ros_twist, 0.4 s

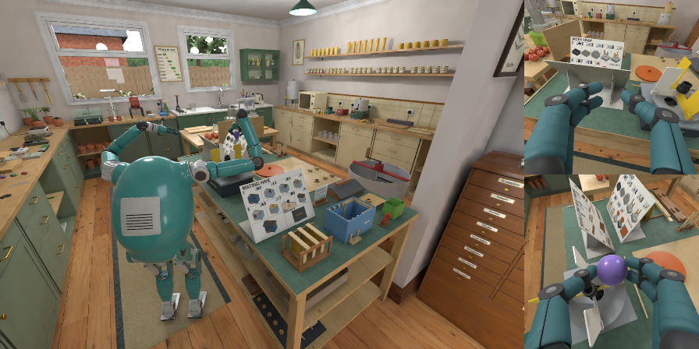R 421 -438 405, 73 19 -66, 26 -97 1, 37, tips 0 -27 145, 12 26 146, -12 27 147. L 537 -1 389, 57 -74 -36, -79 -61 0, 25, tips 0 21 146, 12 -20 147, -12 -20 147. Base. Camera -1083 -510 792, 90 -6 -43, -7 -100 -1

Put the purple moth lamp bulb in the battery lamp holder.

right_twist: {linear: {x: -0.053, y: 0.162, z: -0.043}, angular: {x: 0.02, y: 0.00, z: 0.33}}
right_gripper: {position: 0.022}
right_thumb: {thumb_x: 0.000, thumb_y: 0.000, thumb_z: 0.000}
right_index: {index_x: 0.000, index_y: 0.000, index_z: 0.000}
right_middle: {middle_x: 0.000, middle_y: 0.000, middle_z: 0.000}
left_twist: {linear: {x: 0.000, y: 0.000, z: 0.000}, angular: {x: 0.00, y: 0.00, z: 0.00}}
left_gripper: {position: 0.024}
left_thumb: {thumb_x: 0.000, thumb_y: 0.000, thumb_z: 0.000}
left_index: {index_x: 0.000, index_y: 0.000, index_z: 0.000}
left_middle: {middle_x: 0.000, middle_y: 0.000, middle_z: 0.000}
cmd_vel: {linear: {x: 0.000, y: 0.000}, angular: {z: 0.000}}
